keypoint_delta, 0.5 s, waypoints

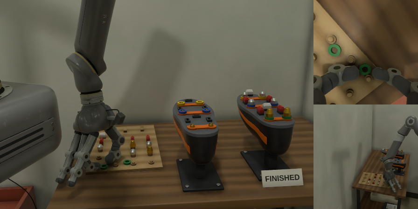R -160 411 768, 10 99 -12, -62 -3 -78, 22, tips 0 -24 158, 30 125 157, 0 22 160, -30 116 165. Base. Camera 427, -1 30 95, 100 3 0

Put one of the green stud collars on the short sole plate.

R500501499494499493506500509t500504500i500501500m500495500r500509492 B500500500
